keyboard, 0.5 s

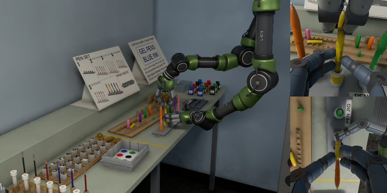R 102 557 1630, 0 100 -1, 94 0 -33, 4, tips 0 -12 145, 12 10 147, -12 9 147. L 111 621 1632, -88 17 44, 45 0 89, 6, tips 0 12 145, 12 -12 146, -12 -11 146. Base. Camera 1545, 0 30 95, 100 0 0

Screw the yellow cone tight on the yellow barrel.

R> a2 w1 e22 x4 thumb 0 13 -7 index 0 -10 -5 middle 0 -9 -5 L> x6
